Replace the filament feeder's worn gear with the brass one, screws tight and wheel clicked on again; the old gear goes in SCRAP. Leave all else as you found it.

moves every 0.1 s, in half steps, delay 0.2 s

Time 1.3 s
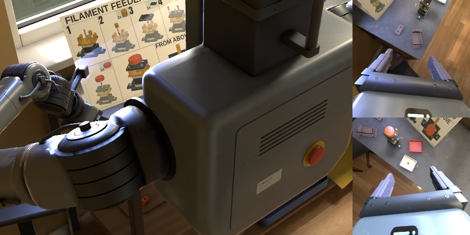C540 R555726587452586520511483598094e636635523 L449738522532583547584498446094e397677423

hold
R500496500 L500496500
R500486500e500486500 L500486500e500486500
R500472500e500470500 L500472500e500470500
R499460502e500460500 L499460502e500460500
R500452500e501456498 L500450500e499456502
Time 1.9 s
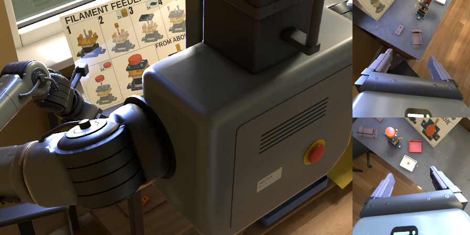C540 R555723586452586520511483598094e636634523 L449736522532583547584498446094e396675423

R500452500e501456498 L500450500e499456502
R500458500e500460500 L500458500e500460500
R500458500e500460500 L500460500e500460500
R500458500e500460500 L500460500e500460500
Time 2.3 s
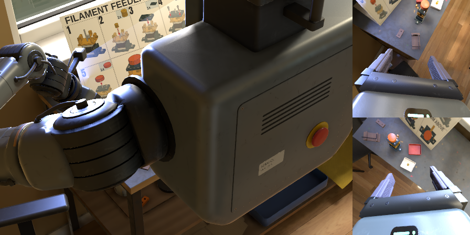C540 R555713587452586520511483598094e636624522 L449726523532583547584498446094e396666423

R500460500e500460500 L500462500e500460500
R500464500e500460500 L500464500e500460500
R500462500e500460500 L500462500e500460500
R500460500e500460500 L500458500e500460500
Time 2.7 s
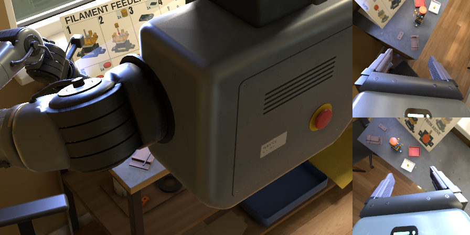C540 R555704587452586520511483598094e636615522 L449717522532583547584498446094e396657423

R500462500e500462500 L500460500e500462500
R500464500e500464500 L500466500e500464500
R500472500e499468502 L500474500e503468499
R500486500e499478502 L500484500e503478499
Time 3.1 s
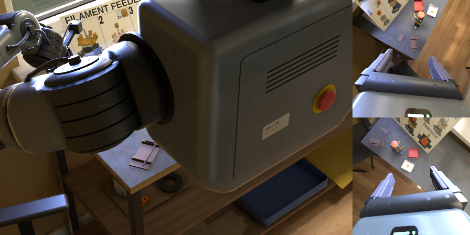C540 R555695587452586520511483598094e636607522 L449708523532583547584498446094e396648423

hold
hold
hold
hold
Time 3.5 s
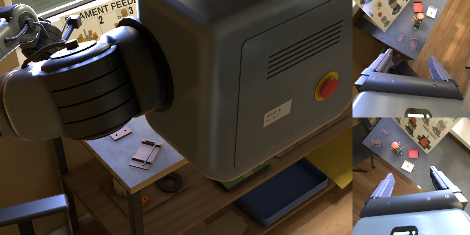C540 R555693587452586520511483598094e636602523 L449706522532583546584498446094e397643423

R500498500
L500500500 B501497500
B505490500
B509480500
B514469500
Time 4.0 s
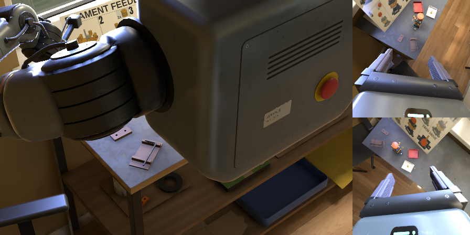C540 R555693587452586520511483598094e636602523 L449705523532583546584498446094e397644423

B518460500
B521453499
B523448499
B525444500
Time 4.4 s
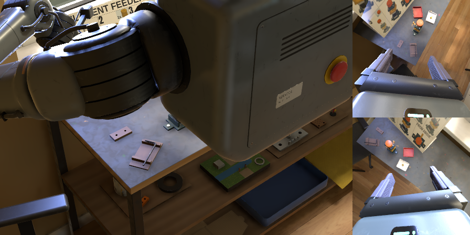C540 R562693599452586520511483598094e642602535 L455705535532583547584498446094e403644435

B526441500
B527441499
B526442499
B525445500
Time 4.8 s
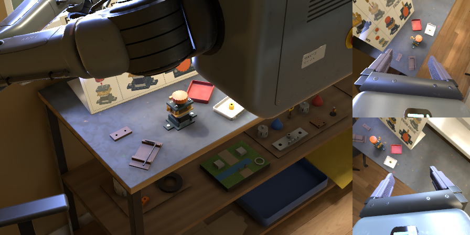C540 R575693623452586520511483598094e656602558 L469705559532583547584498445094e416644459

B523449500
B520456500
B516464500
B512473500
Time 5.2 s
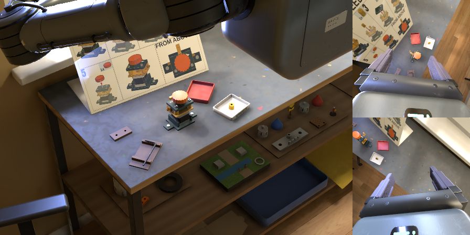C540 R588692646452586520512483598094e669602582 L482705583532583546584498445094e429644483

B508482499
B504492499
hold
hold
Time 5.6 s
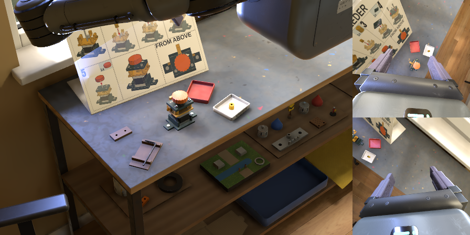C540 R595692659452586521512483598094e676602594 L489705595532583546584498445094e436644495

hold
hold
hold
R492506493500500500474 L499502497500500500460
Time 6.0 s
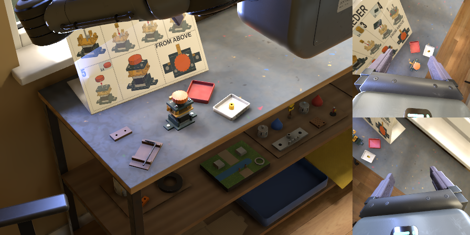C540 R595693659452586520512483598094e676602594 L489705595532583546584498445094e436644496

R480512485500502500500 L496506494497500501460
R461522470497504501500 L492510487497500503460
R445530456497506503500 L487512483495500503460
R430540443497508503500 L481520475492500504460
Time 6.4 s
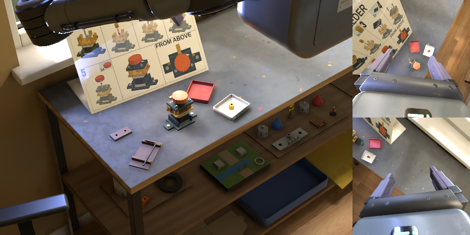C540 R593694657453586521512483598094e676603595 L489706595532583546584498445090e436644495

R420546436497508503500 L478524470491500508460
R415550434497510503500 L475530462489500509462
R415550434497510503500 L470534458487500508500
R413548431499508504500 L466536455487500508500
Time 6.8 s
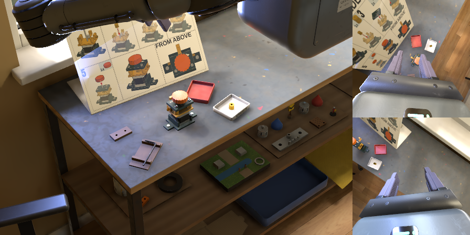C540 R579702646452585521518486597068e673613599 L485710590529586542584499445037e435643493

R415548432499508504500 L465538453487500508500
R415550432497510503500 L466540451486500510500
R415548434497510503500 L466538451486500510500
R415548434497508503500 L466538451486500510500
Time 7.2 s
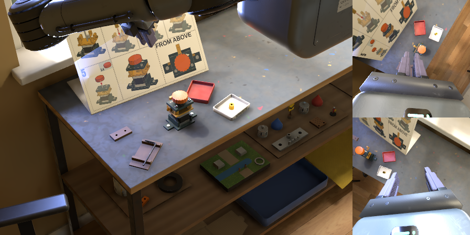C540 R560713631451584523525488596068e665633603 L478718580523592533584498445013e434643490

R415548432497508503500 L468538451486500510500
R417548432497510503500 L468538451486500510500
R416548434496510505500 L466538451486498510500
R415550434496508505500 L466538451484498509500
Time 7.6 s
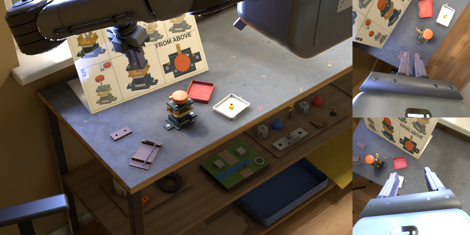C540 R541724616451584524532491594068e652654603 L470726569516596523584499445013e433643486

R415550432497508503500 L465536453484500509500
R415548434497508503500 L466534455487500508500
R416546434498508506500 L468534456489500509500
R418546435498508506500 L473530460489500509500
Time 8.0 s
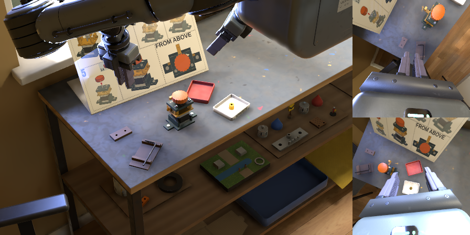C540 R522735601450583525539495592068e636672597 L463735558508599512584499446013e433644484

R423544439497508503500 L477524467491500508500
R436534451499508504500 L481520475492500506500
R453526463499506504500 L486516479494500504500
R473518479 L494510487497500503500
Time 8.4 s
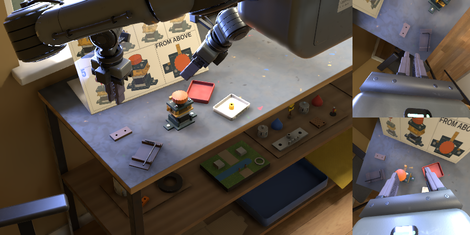C540 R504746586449582526545499590068e618681591 L457741549502600504584500446013e433645482

R485508489 L494506492497500501500
R491504495
R497504497
hold
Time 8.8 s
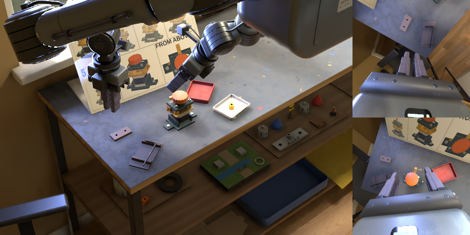C540 R496750580449581527547500588068e609684588 L454744546500600500584500446013e433645482

hold
hold
R500512500
R500526500
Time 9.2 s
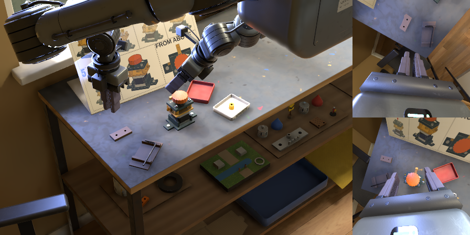C540 R496750580449581527547500588068e609684588 L454744546500600500584500446013e433645482

R501538498
R503546499
R503538499500502500500
R501522498500502500460
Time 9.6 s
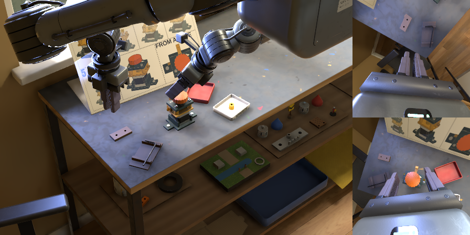C540 R496757580449581527547500588068e608684587 L454744546500600500584500446013e433645482

R500510500500500500460
R500506500500500500460
hold
R501500498500500500461
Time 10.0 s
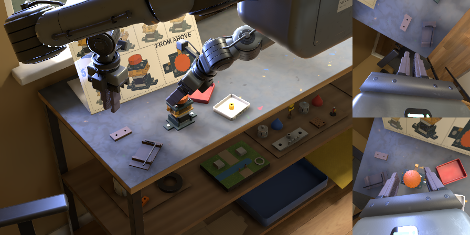C540 R496761580449581528547500588066e606685586 L454744546500600500584500446013e433645482

R500500500
hold
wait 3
R500492500
R500484500
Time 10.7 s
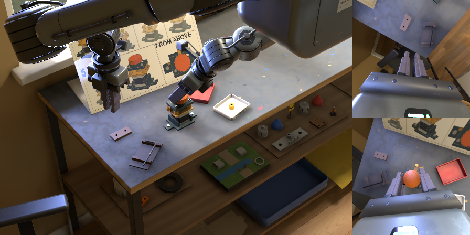C540 R496761580449581528548500588044e606685586 L454744546500600500584500446013e433645482

R502474501
R502472501 L501500503
R508470509500502500500 L511504506500504500500
R517472518500504500500 L521508513500508500500
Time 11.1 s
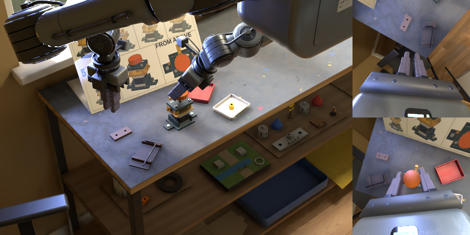C540 R496758580449581528548500588044e607684587 L454744546500600500584500446013e433645482

R537486535498510499500 L544514527500518500500
R554498554498514499500 L565518540500528500500
R571504572500518500500e562488510 L584524553500536500500
R582506584500522500500 L594526561500544500500
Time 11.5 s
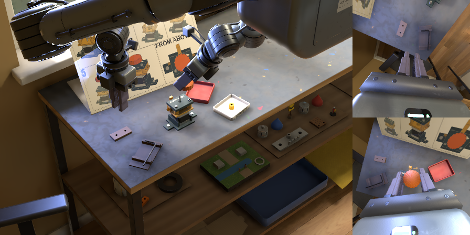C540 R502753585451582530552500585044e612683589 L461746550500600500578500438013e435647486

R585506585500524500500 L600526561500546500500
R585506587500524500500 L597526562500546500500
R582514582500522500500 L587526556500546500500
R576524576502518501500 L575524546502548501500
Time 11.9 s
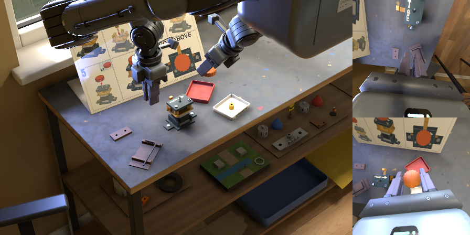C540 R520754604456582537566501575044e627679592 L482752563500600500554500416013e445653504

R560550560502514501500 L547520528502560501500
R544574544500508500500 L519518513500566500500
R528580528 L501514503500552500500
R521576520 L500508500500532500500
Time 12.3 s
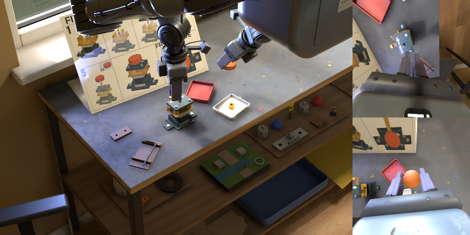C540 R535763619461582543575500567044e636675593 L496757572500600500514500401013e456655518

R511564510 L501504498500516500500
R505550504 L500500500500508500500
R500534500
R500520500 L500500500
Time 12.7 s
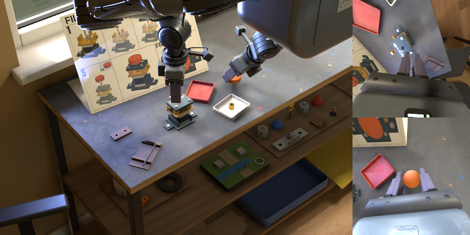C540 R539778623461582543575500566044e632678591 L496759572500600500492500400013e457653521

R500510500
R500504500
R500502500
hold
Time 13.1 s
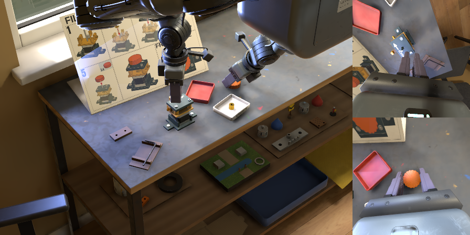C540 R539783623461582543575500566044e629680589 L496759572500600500491500400013e457653521

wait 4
R499500497
hold
hold
hold
R500500500500500500524 L500508500
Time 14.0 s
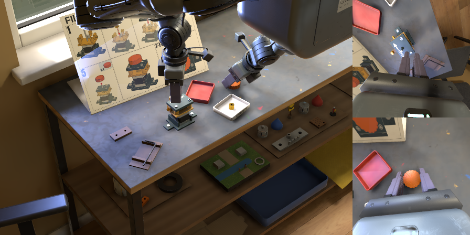C540 R539783623462582543575500566044e629680589 L496759572500600500491500400013e457653521

L500518500
L500526500
L499528502
L499520502
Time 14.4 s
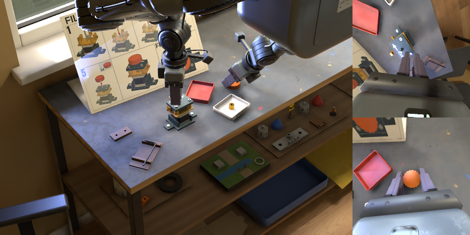C540 R539783623462582543575500566046e629680589 L496762572500600500491500400013e458654521

R500498500 L500512500500500500487
R500490500
R502476501 L500504500
R503452499
